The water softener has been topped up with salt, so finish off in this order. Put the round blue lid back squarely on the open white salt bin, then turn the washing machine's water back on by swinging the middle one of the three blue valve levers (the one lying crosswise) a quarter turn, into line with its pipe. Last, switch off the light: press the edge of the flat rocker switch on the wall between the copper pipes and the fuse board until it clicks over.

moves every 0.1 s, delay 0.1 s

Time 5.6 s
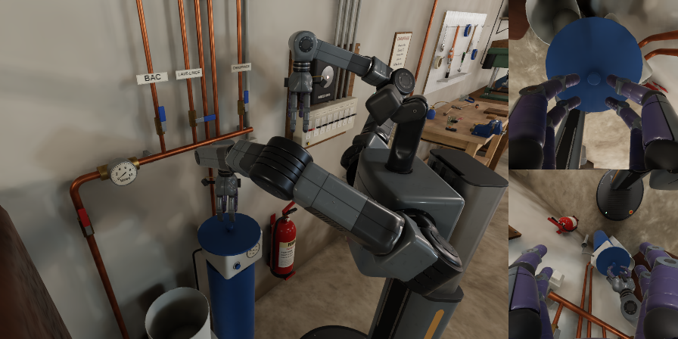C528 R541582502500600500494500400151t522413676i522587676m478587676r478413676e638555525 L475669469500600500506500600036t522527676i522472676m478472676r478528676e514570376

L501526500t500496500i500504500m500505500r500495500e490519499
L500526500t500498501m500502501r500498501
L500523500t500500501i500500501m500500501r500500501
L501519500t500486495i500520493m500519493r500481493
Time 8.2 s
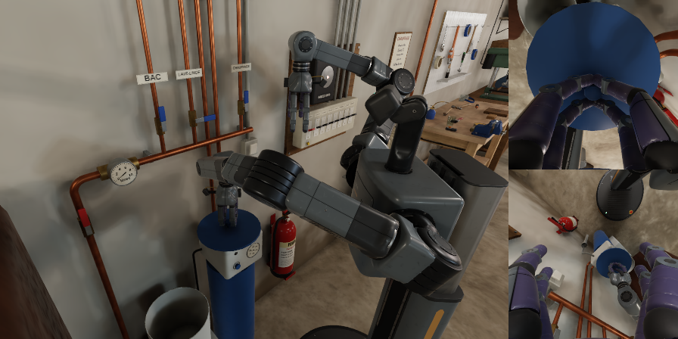C528 R541583502500600500494500400151t522413676i522587676m478587676r478413676e638555525 L475675469500600500506500600000t523506675i522493675m478494675r478507675e511575375

Lt500472483i500541472m500539473r500460472
L500500500
hold
L499499499
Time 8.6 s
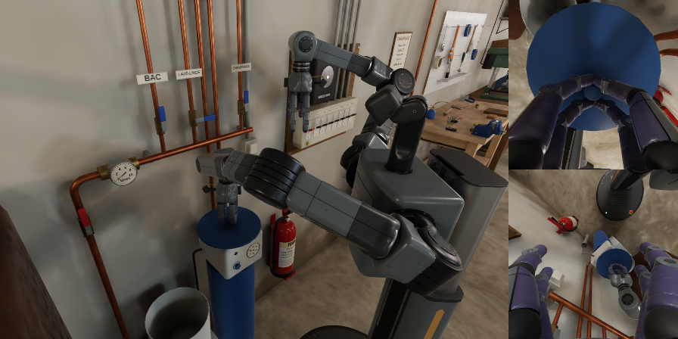C528 R541583502500600500494500400151t522413676i522587676m478587676r478413676e638555525 L475675469500600500506500600000t523506674i522493675m478494675r478507675e511574375

L493499493
L484499486
L474500477
L466500470
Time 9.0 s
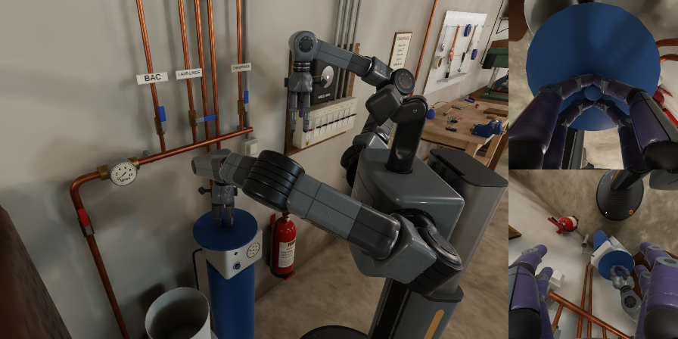C528 R541583502500600500494500400151t522413676i522587676m478587676r478413676e638555525 L469674463500600500506500600000t523506674i522493675m478494675r478507675e510575371

L462500467
L461499466e491513478
L461499466
L461500466
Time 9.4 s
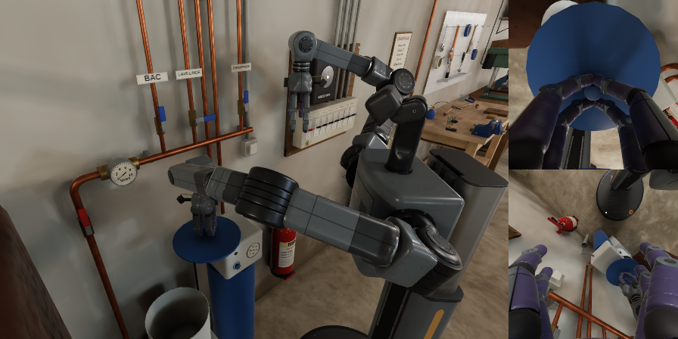C528 R541583502500600500494500400151t522413676i522587676m478587676r478413676e638555525 L451674448500600500506500600000t523506674i522493675m478494675r478507675e506580362

L461499466e494514484
L461500466e493519485
L461506466
L464515469
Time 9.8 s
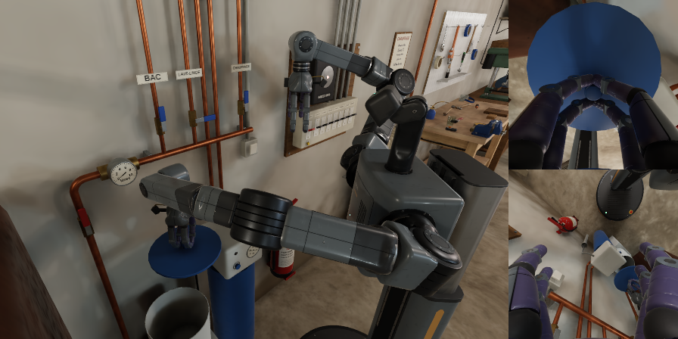C528 R541583502500600500494500400151t522413676i522587676m478587676r478413676e638555525 L434676433501600500506500600000t523506674i522493675m478494675r478507675e504588355

L472528476
L481540484
L490548492e495531501
L497551497e496532501
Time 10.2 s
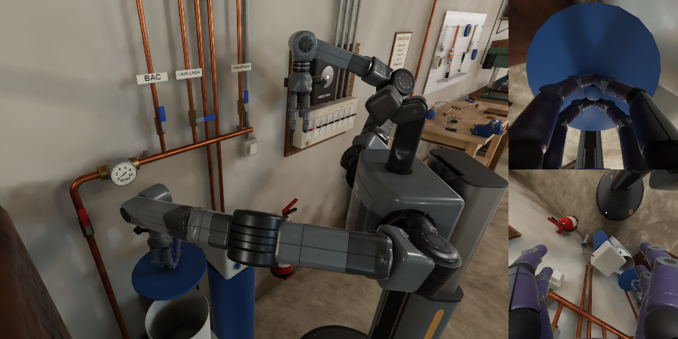C528 R541583502500600500494500400151t522413676i522587676m478587676r478413676e638555525 L425692424501600500506500600000t523506674i522493675m478494675r478507675e501600356

L500553500e498531504
L501552501e499530508
L501551501e500528511
L501551501
